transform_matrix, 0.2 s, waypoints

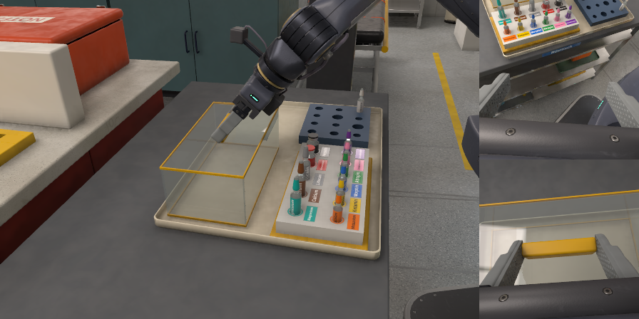R 704 -88 931, 60 -25 -76, -38 -93 0, 80. L 274 218 1081, 43 -61 -66, -77 -63 8, 110. Camera 745 650 1287, -7 -86 -51, -99 11 -4
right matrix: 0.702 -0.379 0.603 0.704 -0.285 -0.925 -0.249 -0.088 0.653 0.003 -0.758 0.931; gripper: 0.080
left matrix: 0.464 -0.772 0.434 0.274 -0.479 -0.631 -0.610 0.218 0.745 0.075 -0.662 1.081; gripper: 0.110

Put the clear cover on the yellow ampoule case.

right matrix: 0.699 -0.379 0.607 0.704 -0.286 -0.926 -0.248 -0.087 0.656 -0.001 -0.755 0.964; gripper: 0.071
left matrix: 0.463 -0.772 0.435 0.273 -0.479 -0.631 -0.610 0.218 0.746 0.074 -0.662 1.081
